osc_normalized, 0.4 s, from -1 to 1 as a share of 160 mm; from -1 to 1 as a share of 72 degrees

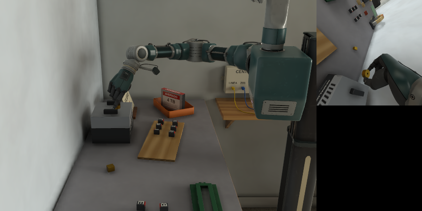R 621 -75 195, 41 -2 -91, 3 100 -1, 11, tips 15 29 124, 15 66 125, 7 45 63, -10 42 56, -22 42 51. Base. Camera 273 1168 690, 13 -92 -37, -99 -14 -1

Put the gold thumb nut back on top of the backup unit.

[0.204, -0.422, 0.007, 0.004, 0.002, 0.344, 1.00, 0.000, 0.000, 0.000, 0.000, 0.000, 0.000, 0.000, 0.000, 0.000, 0.000, 0.000, 0.000, 0.000, 0.000, 0.000, 0.000, 0.000, 0.000]
